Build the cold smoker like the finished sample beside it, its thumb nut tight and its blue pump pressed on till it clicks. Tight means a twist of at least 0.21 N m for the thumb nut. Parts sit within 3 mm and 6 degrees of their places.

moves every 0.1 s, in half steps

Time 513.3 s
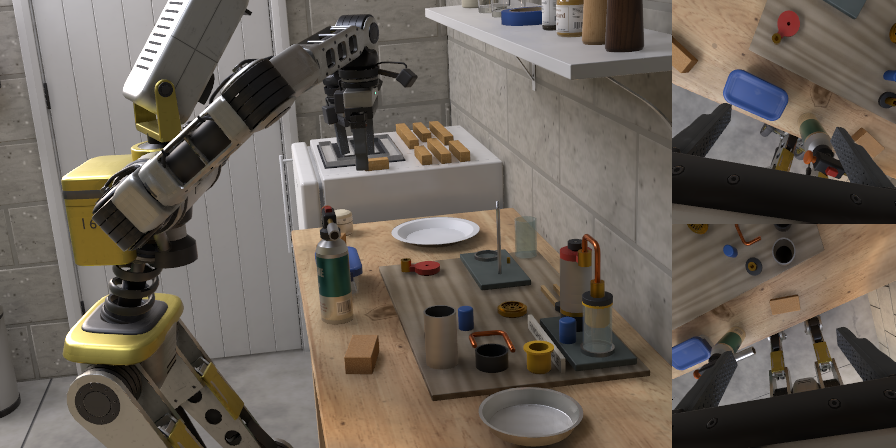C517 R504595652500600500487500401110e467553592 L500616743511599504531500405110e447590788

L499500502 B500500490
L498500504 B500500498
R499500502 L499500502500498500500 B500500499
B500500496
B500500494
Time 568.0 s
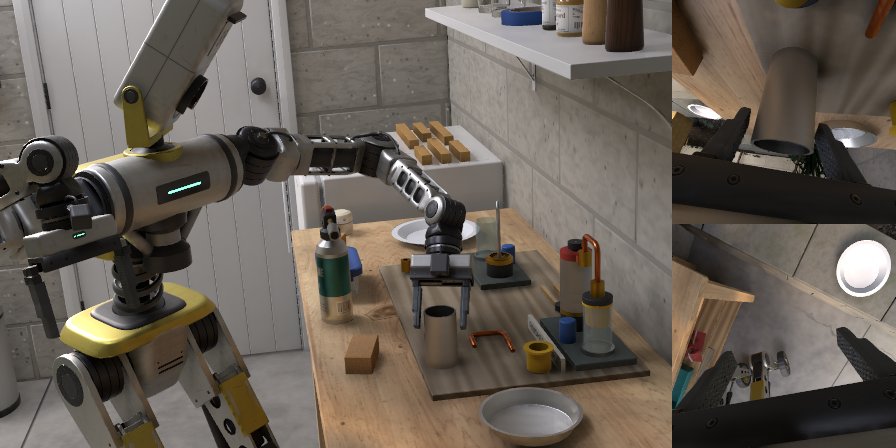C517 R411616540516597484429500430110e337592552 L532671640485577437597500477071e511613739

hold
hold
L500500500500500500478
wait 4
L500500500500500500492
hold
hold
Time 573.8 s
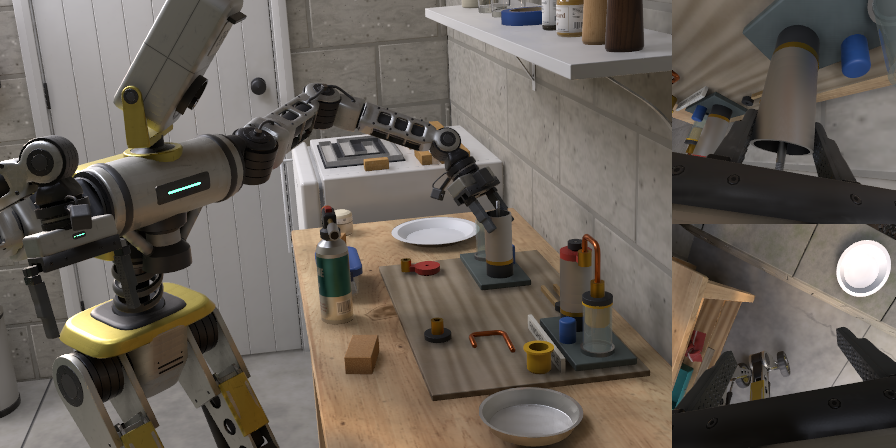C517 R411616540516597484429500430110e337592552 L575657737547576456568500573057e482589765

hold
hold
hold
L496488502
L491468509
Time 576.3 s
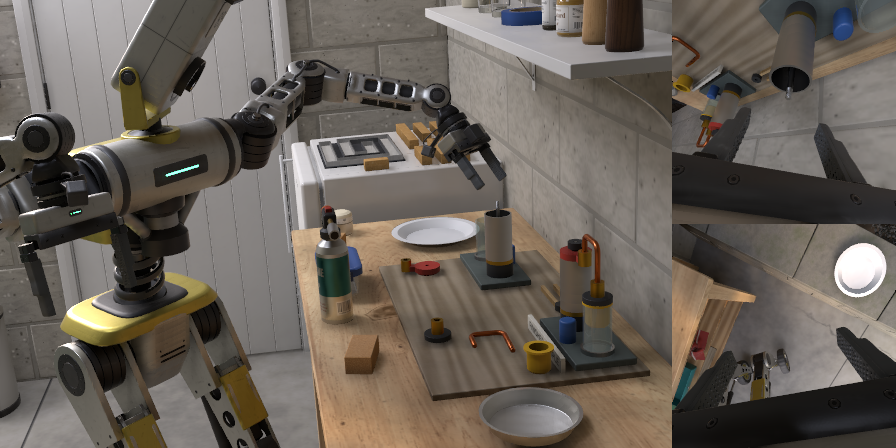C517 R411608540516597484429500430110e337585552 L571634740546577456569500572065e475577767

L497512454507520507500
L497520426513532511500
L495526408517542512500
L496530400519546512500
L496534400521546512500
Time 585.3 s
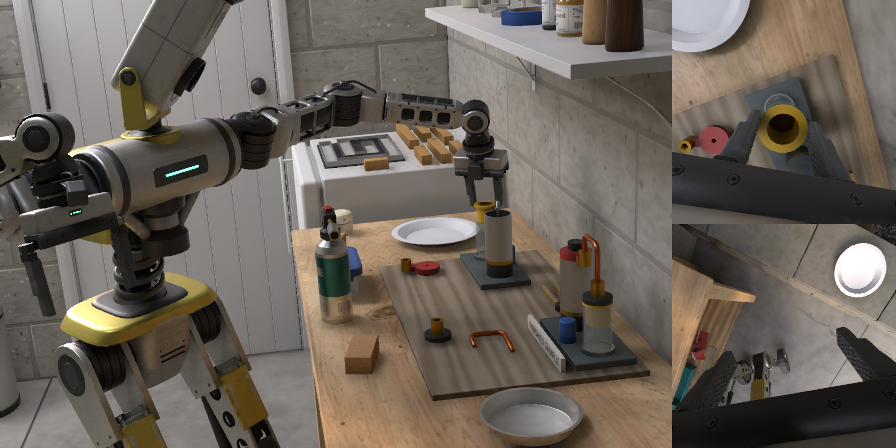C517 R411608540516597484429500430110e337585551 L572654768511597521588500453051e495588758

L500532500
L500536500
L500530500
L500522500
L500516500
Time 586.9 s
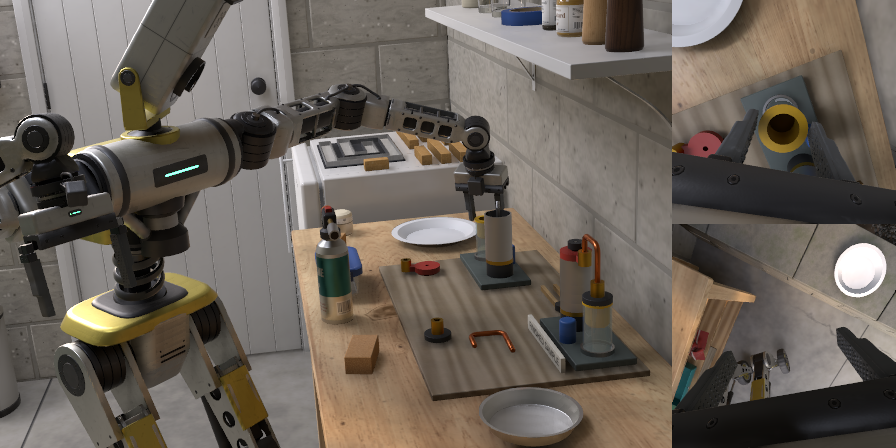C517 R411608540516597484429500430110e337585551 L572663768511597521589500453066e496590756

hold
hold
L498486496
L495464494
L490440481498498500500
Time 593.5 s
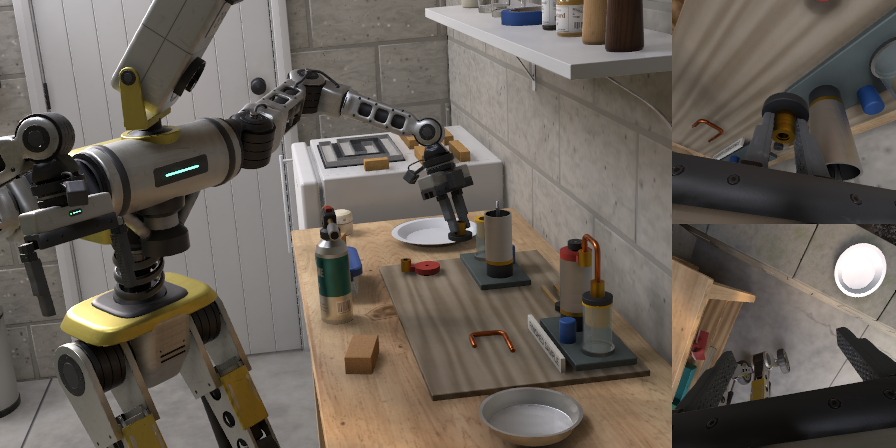C517 R411608540516597484429500430110e337585552 L554656737524593471577500564023e474581768

L524476580500478500500
L518482561500484500500
L512488539502490500500
L508494519
L503500506500498500500
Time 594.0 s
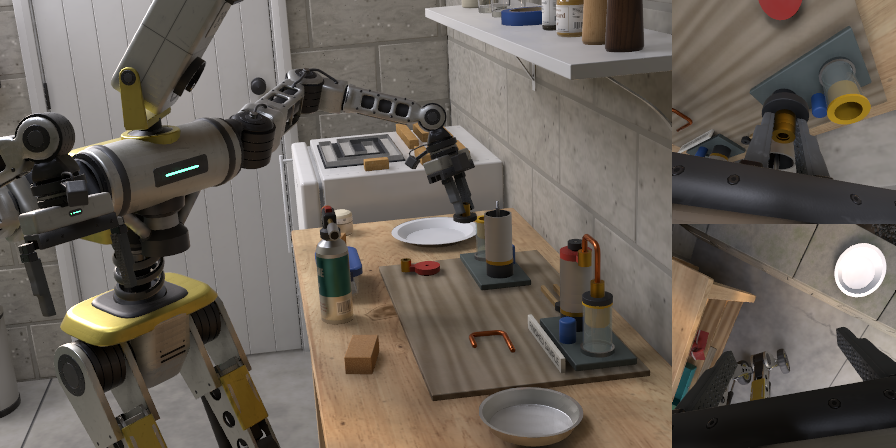C517 R411608540516597484429500430110e337585552 L558652751527593475569500573023e474581768

L500500500
hold
hold
L500500500
L502500502
L512500515
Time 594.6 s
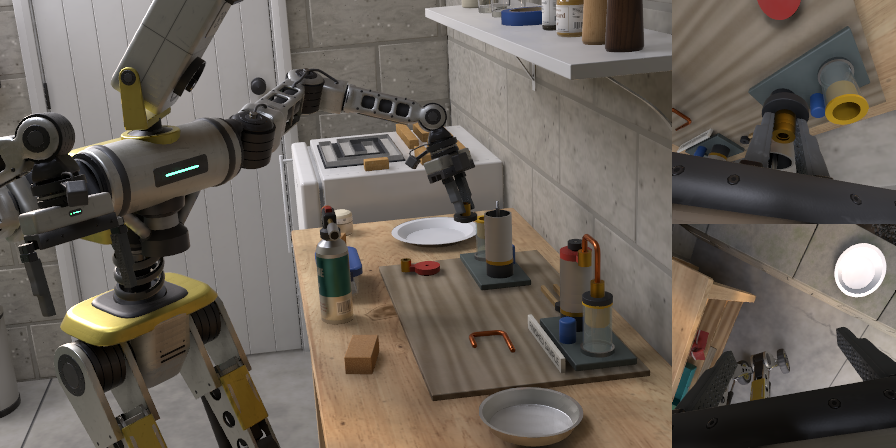C517 R411608540516597484429500430110e337585552 L559652752527593474568500573023e474581768

L525500528
L538500542
L547500550
L545502550
L536504541
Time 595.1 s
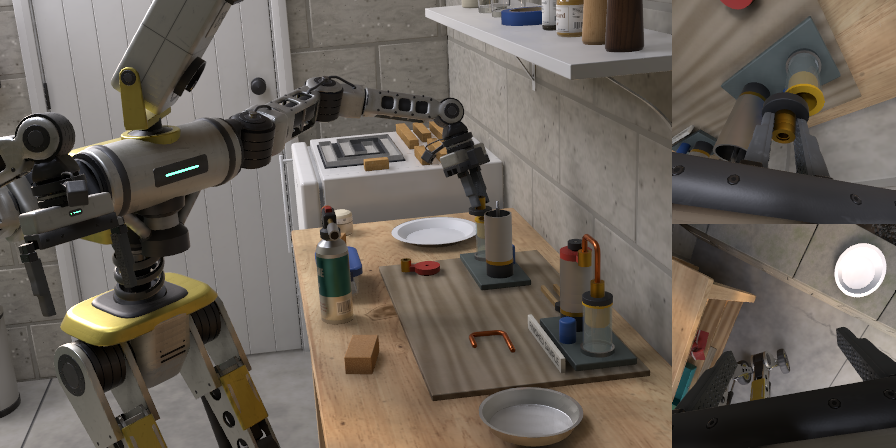C517 R411608540516597484429500430110e337585552 L569652763527593474568501573023e484586764

L523510526
L511514513
L505516506
L502514502
L500512500
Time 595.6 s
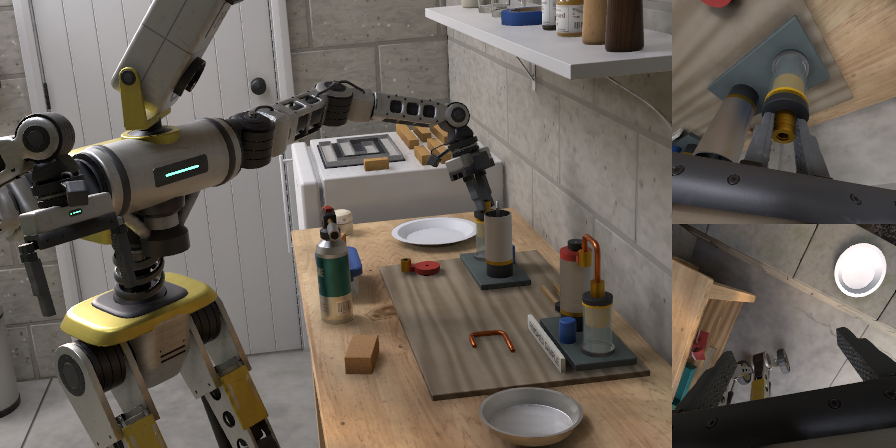C517 R411608540516597484429500430110e337585552 L572656766527593474568500573023e489588762

L500512500
L500508500
hold
hold
L500502500500500500515
hold
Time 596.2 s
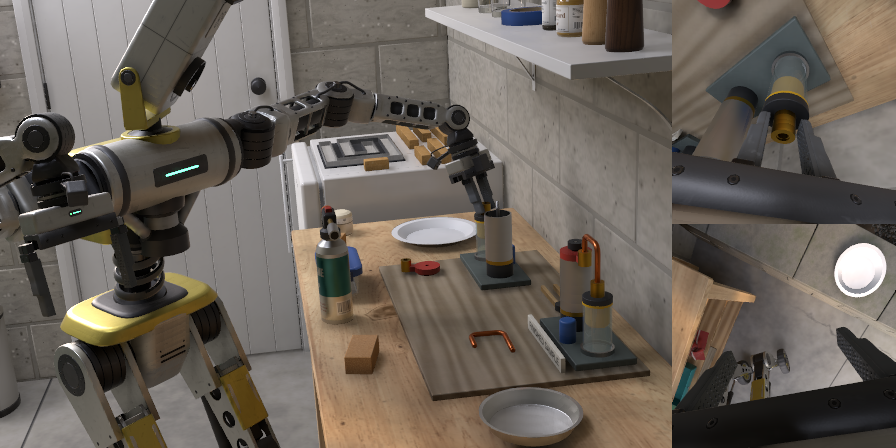C517 R411608540516597484429500430110e337585552 L571657766527593474568500573038e489588761

hold
hold
L498488500
L494468505
L484452506502498502500
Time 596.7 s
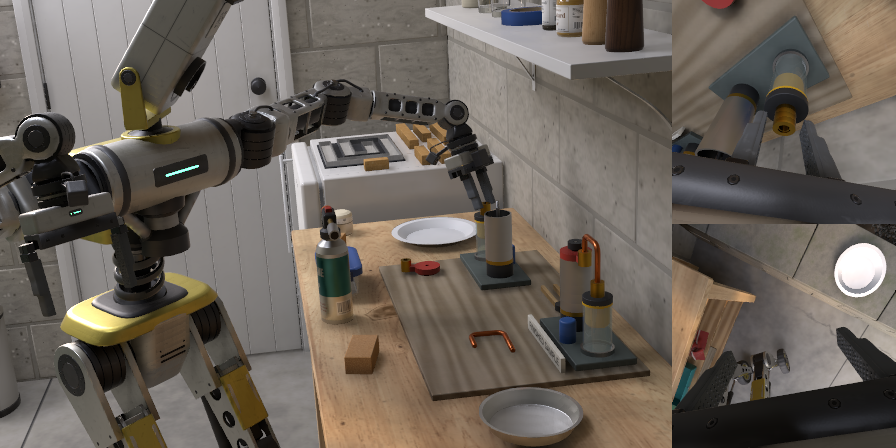C517 R411608540516597484429500430110e337585552 L571653767527593475568500573038e488588762

L472448503505496506500
L455466496509494509534
L437494490514490515500
L428524485514488519500
L428550485514488519500e467480509
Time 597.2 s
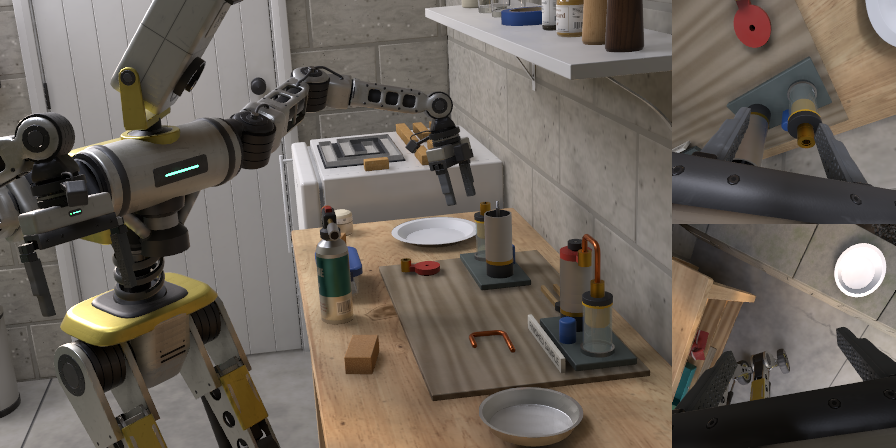C517 R411608540516597484429500430110e337585551 L556651765517598486562500579072e477580766

L430568485514488519500e479490506
L434578486512490517500
L441578488510490517500
L444572487510490515500
L455558488507492513500
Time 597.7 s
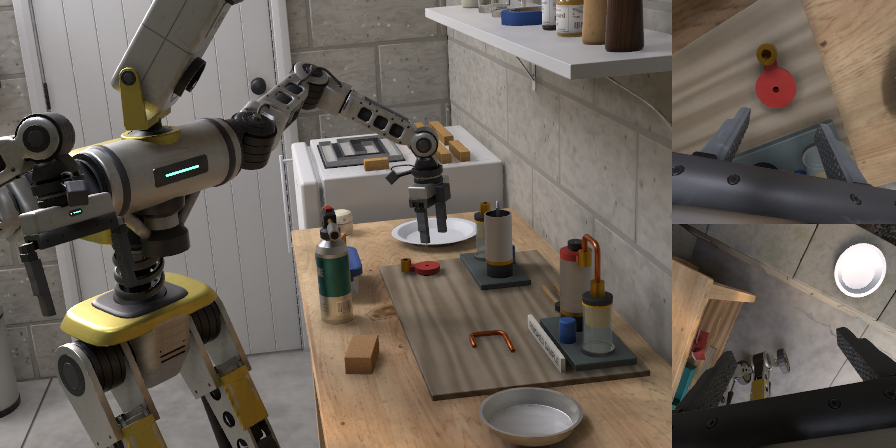C517 R411608540516597484429500430110e337585551 L539670761503600498554500584072e475578767

L467540493505496510500
L483524496503498506500
L494510499
hold
L500500500
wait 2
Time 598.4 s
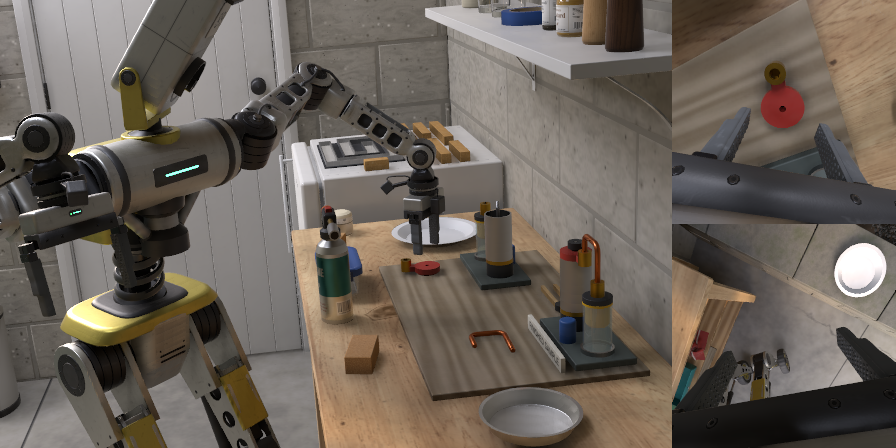C517 R411608540516597484429500430110e337585551 L536675760500600500553500585072e477578766

hold
L500516498
L498532498
L498544498
L500548500
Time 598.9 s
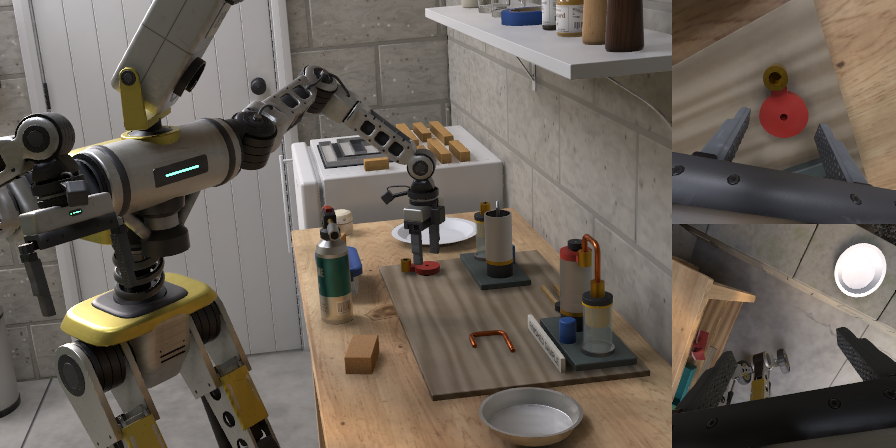C517 R411608540516597484429500430110e337585551 L536682760500600500553501585072e480580765

L500540500
L500528500
L500516500
hold
hold
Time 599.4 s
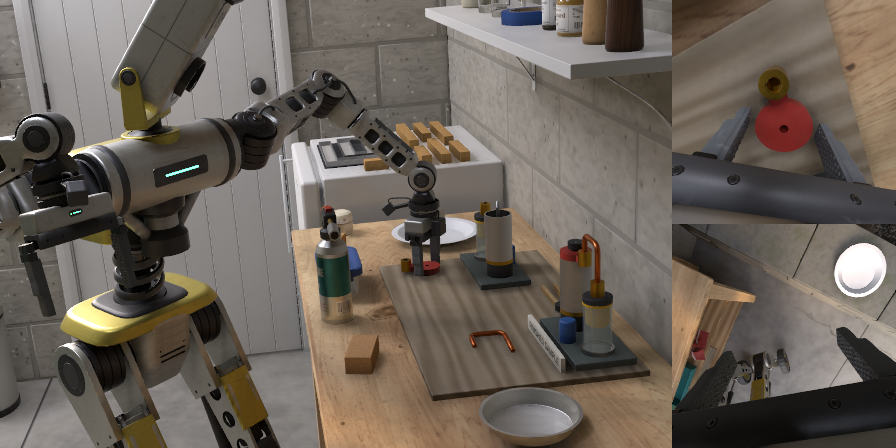C517 R411608540516597484429500430110e337585551 L536687760500600500553501585072e484583764

L500500500502500500475
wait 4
L500500500500500500493
hold
hold
L502476498500504500500
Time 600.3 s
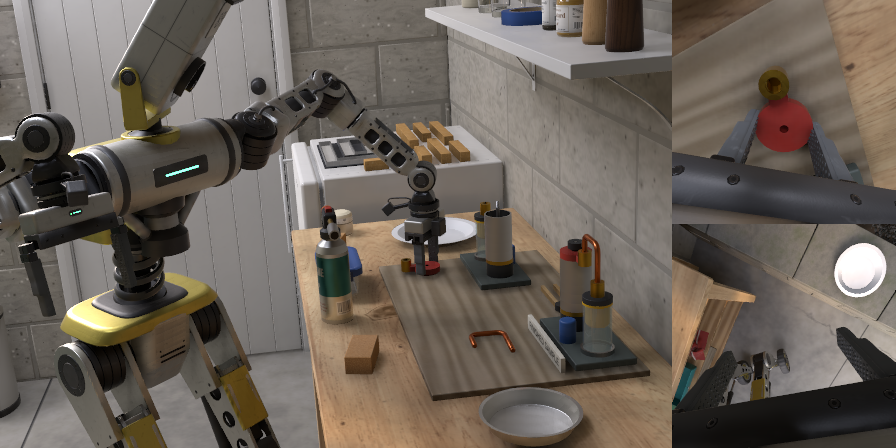C517 R411608540516597484429500430110e337585551 L536687760500600500553500585053e484583764

L508450495500510500500
L521428490500524500500
L537420484500540500500
L544420480500550500500e496502502
L546422479500554500500e504506500
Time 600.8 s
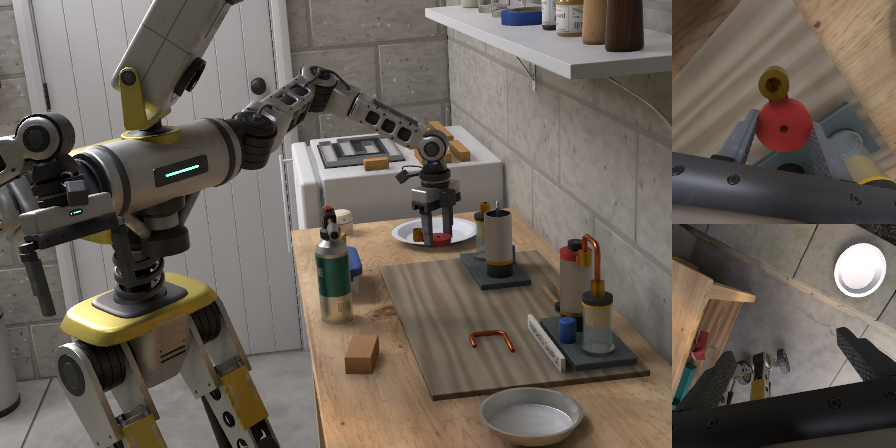C517 R411608540516597484429500430110e337585551 L544668756500600500577500564053e480580765

L546422479500556500500e512510497
L546422477500554500500
L546424477500554500500
L546424477500554500500
L548426477500556500500
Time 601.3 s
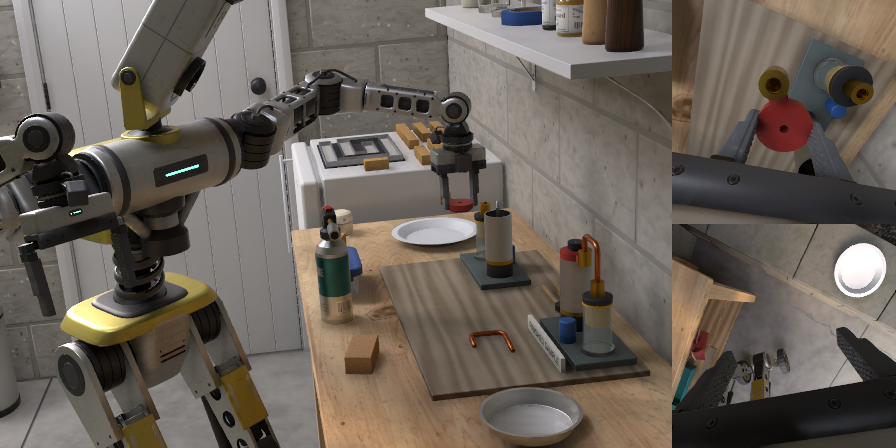C517 R411608540516597484429500430110e337585552 L556647750500600500598500518053e485582763

L548432477500556500500
L546448479500554500500
L542466480500550500500
L533488485500540500500
L521504490500526500500
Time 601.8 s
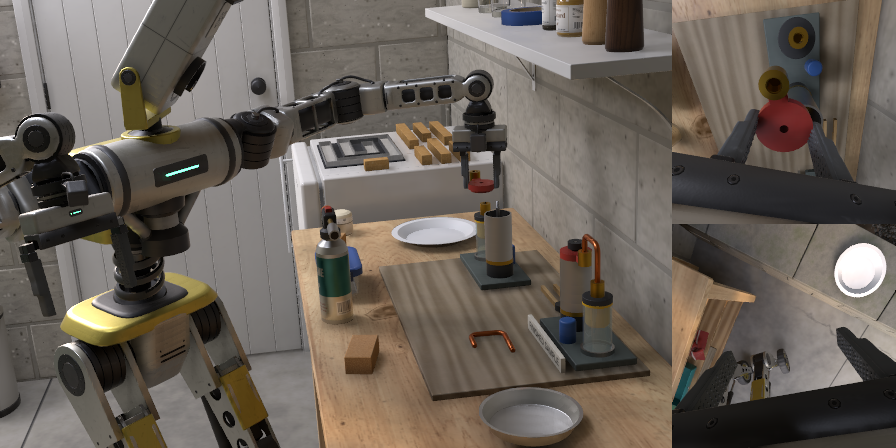C517 R411608540516597484429500430110e337585552 L567637746500600500597500474053e495587757

L510506495500512500500
L504502500
hold
L500500500
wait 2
L509500489
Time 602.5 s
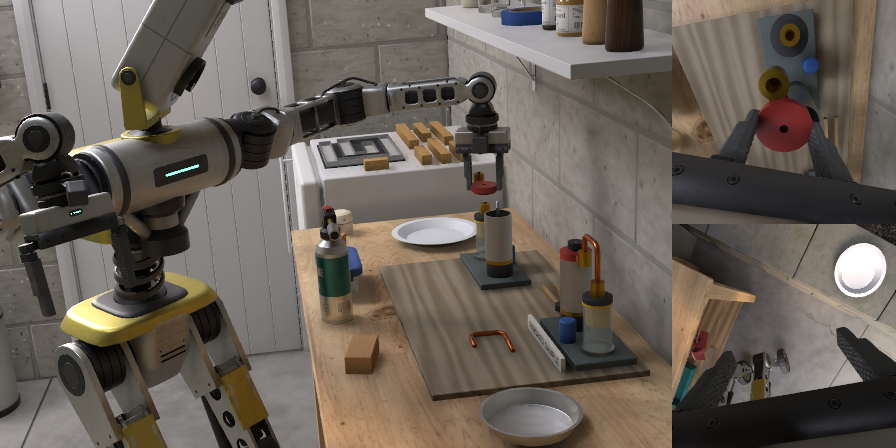C517 R411608540516597484429500430110e337585552 L568638745500600500596500472053e497588756

L520500478
L525500471
L524502474
L516508482
L509512491
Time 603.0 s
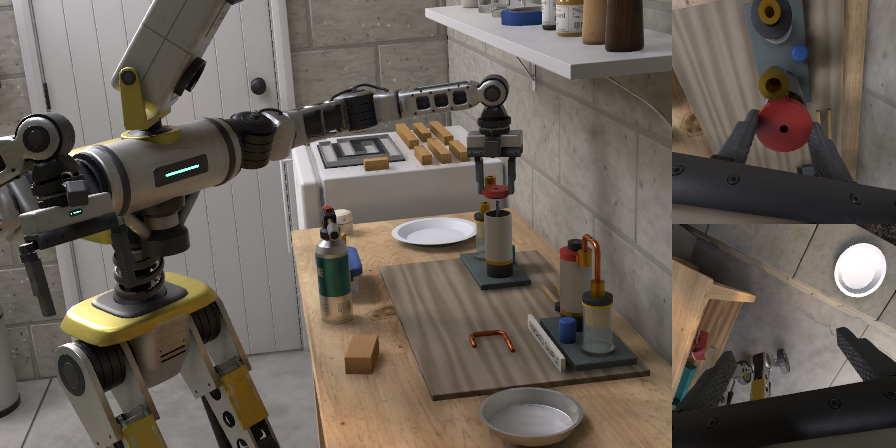C517 R411608540516597484429500430110e337585552 L574640739500600500596500472053e503591751

L504512498
L500510500
L500512500
L500514500
hold
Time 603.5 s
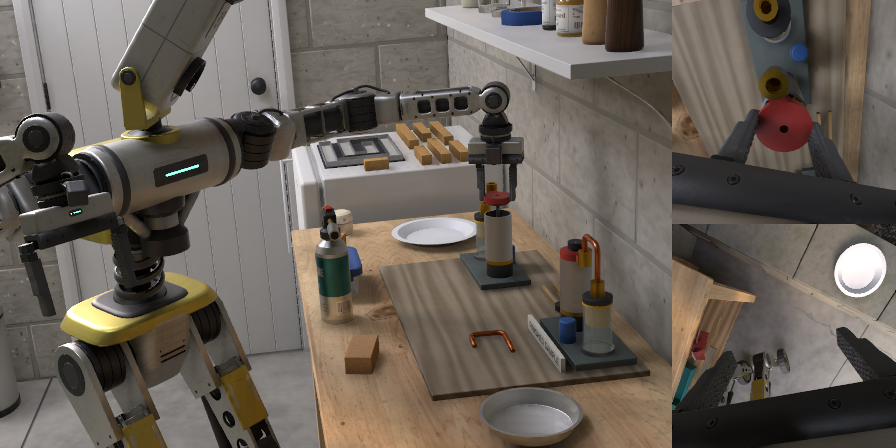C517 R411608540516597484429500430110e337585552 L574643739500600500596500472053e503592751

hold
L498498500
hold
L500502500
L500514500
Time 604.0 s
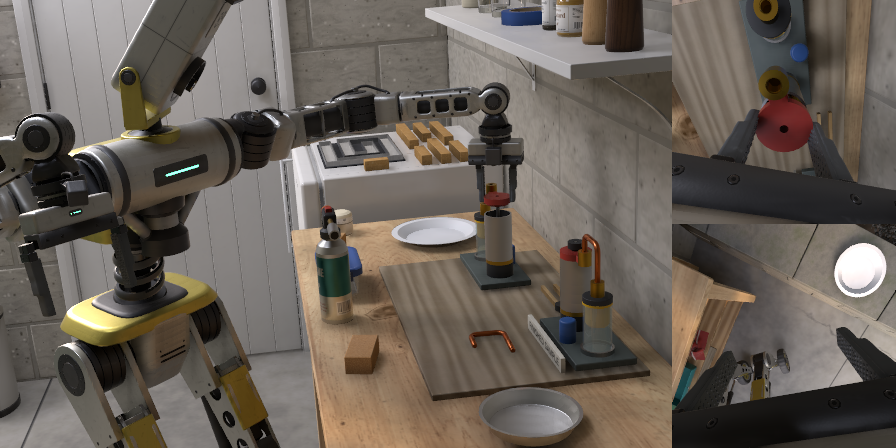C517 R411608540516597484429500430110e337585552 L574644739500600500596500472053e503592751

L500526500
L500526500
L500524500
L500530500502502502500
L500536500
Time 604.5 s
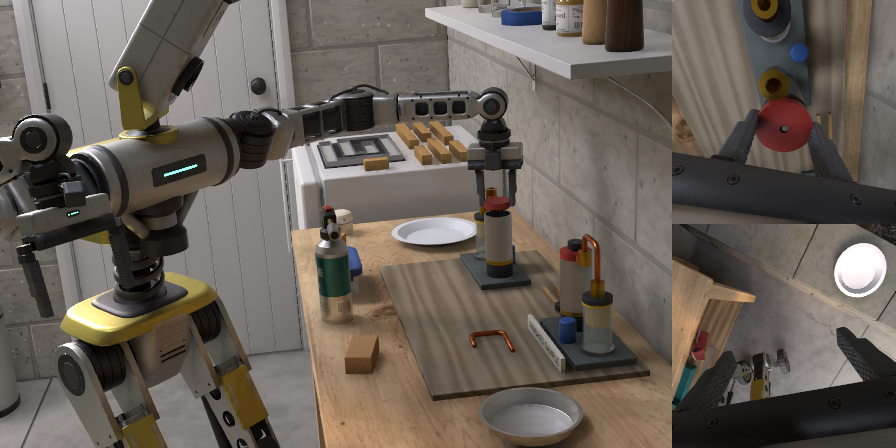C517 R410608540516597485429501430110e337585552 L574646739502600500596498472053e502592751

hold
hold
hold
hold
L500502500500500500518
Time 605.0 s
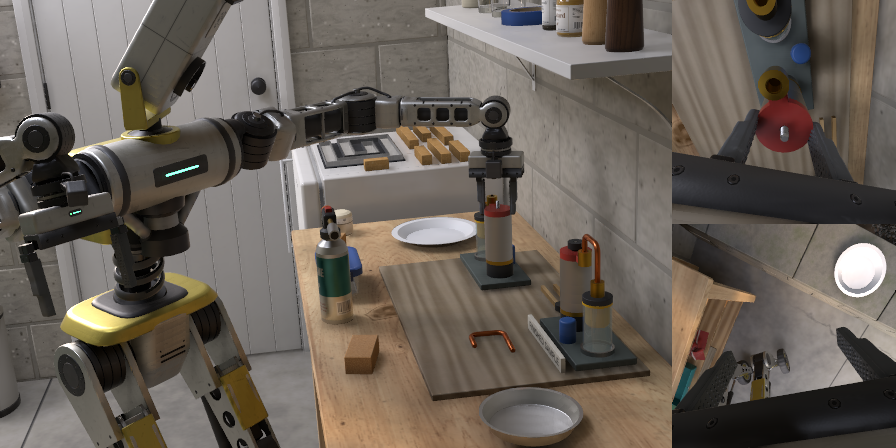C517 R411608540516597484429500430110e337585552 L574650739500600500596500471056e503592751

hold
hold
hold
L500496502
L500476502
L500454498498498500500
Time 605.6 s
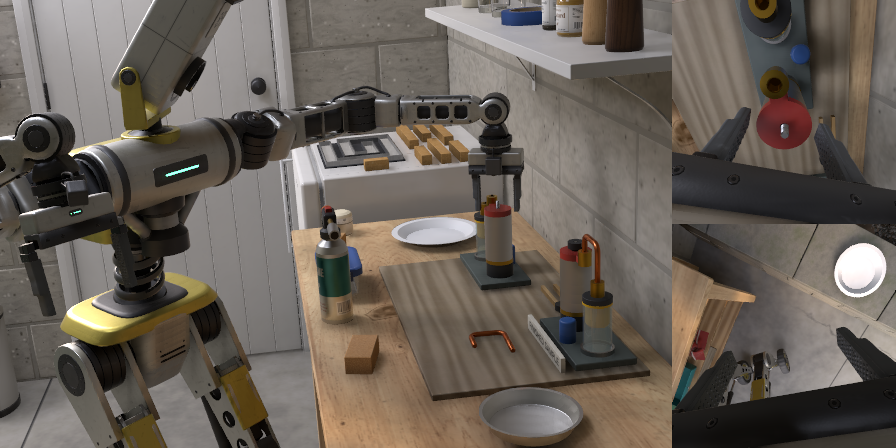C517 R411608540516597484429500430110e337585552 L574647739500600500596500471071e503592751

L503442490496496500500
L508448481494492503469
L516472462490484503500
L523498447484476504500
L526522441482474504500
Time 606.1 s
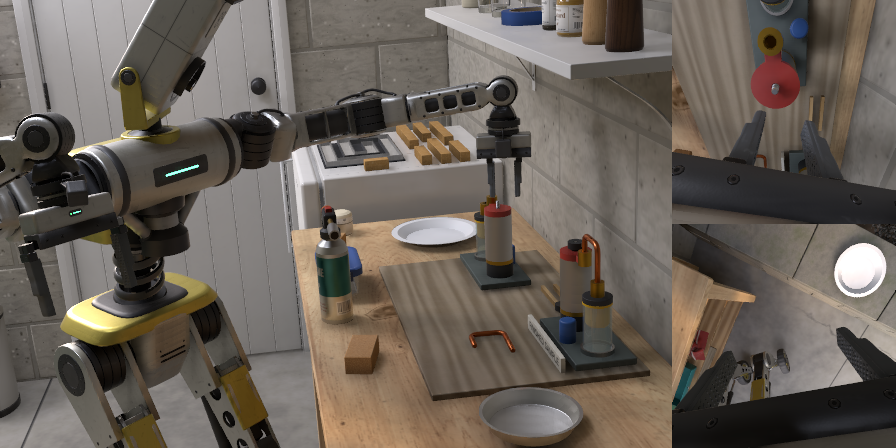C517 R411608540516597484429500430110e337585552 L578639730498600490599500485040e507594746

L528538439480472502500
L528552439480472500500
L528558439480472500500
L528560439480472498500
L528560441482474498500
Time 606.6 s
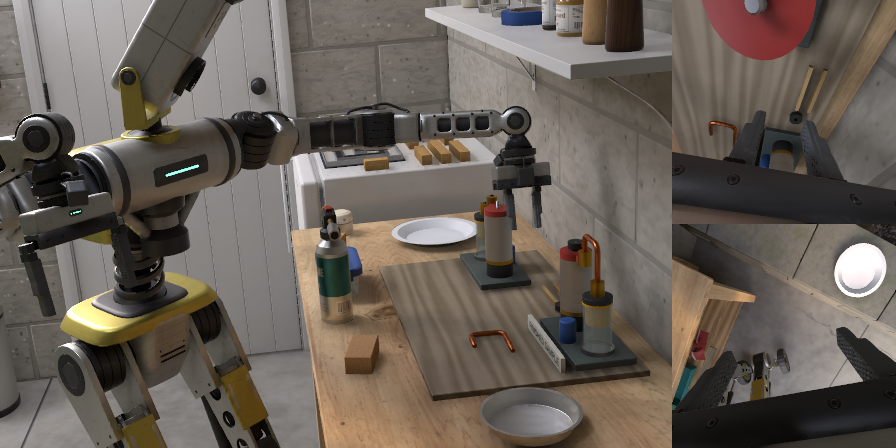C517 R411608540516597484429500430110e337585552 L585654714503596472599500511040e512600739

L529560443482474498500e512520477
L530560441481472496500
L532558441481472494500
L531560443481474494500
L529556447483476494500
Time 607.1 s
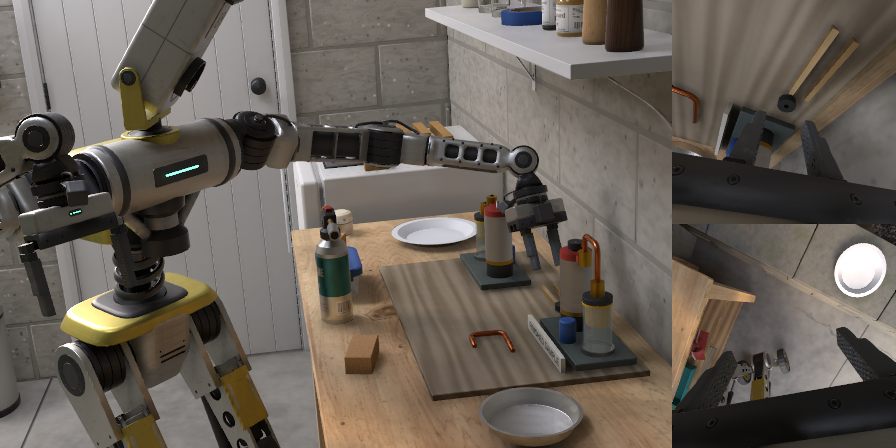C517 R411608540516597484429500430110e337585552 L593670698515590459594500535040e514607732

L526550453485478493500
L519538466489482493500
L512524477493488495500
L507512489496494498500
hold
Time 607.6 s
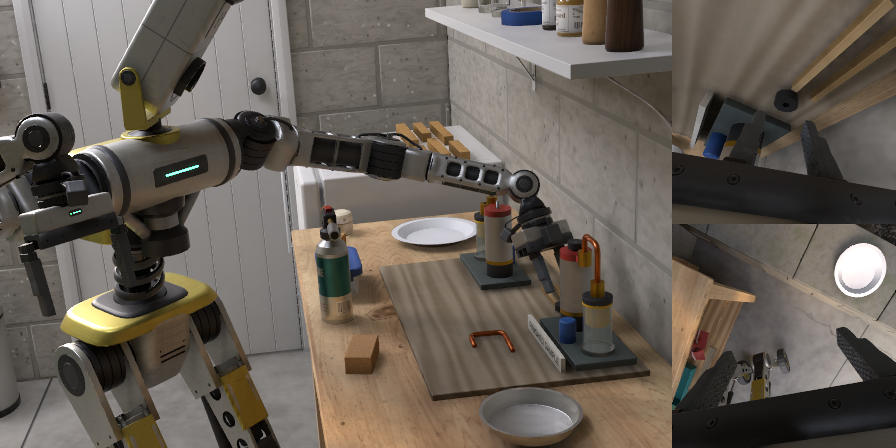C517 R411608540516597484429500430110e337585551 L597678691523586454589500546040e515613728

L502500500
hold
hold
hold
L501522494
L503542488
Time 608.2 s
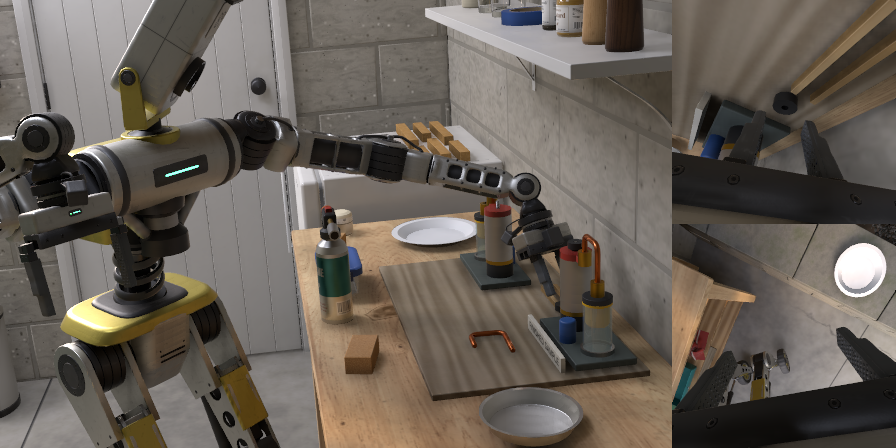C517 R411608540516597484429500430110e337585551 L597680690523586454589500545040e515613726

L503548486
L503536492
L504520496
L502508498
hold
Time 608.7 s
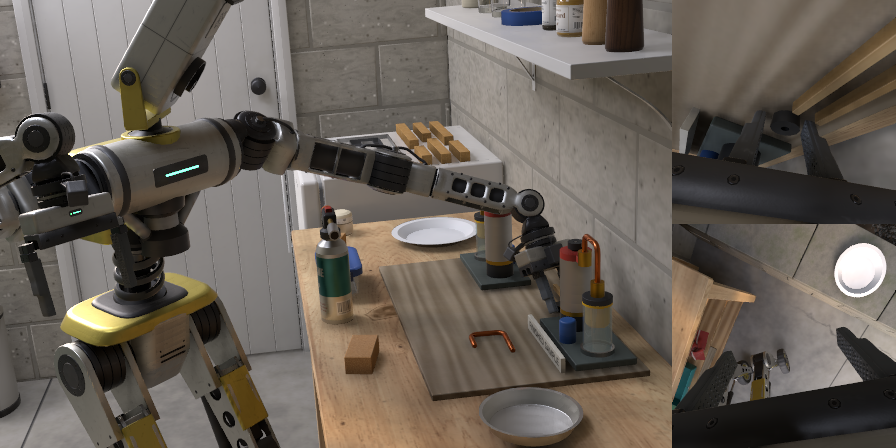C517 R411608540516597484429500430110e337585551 L598687688523586454589500545040e517618719

L500500500500500500479
hold
hold
hold
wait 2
L498474502
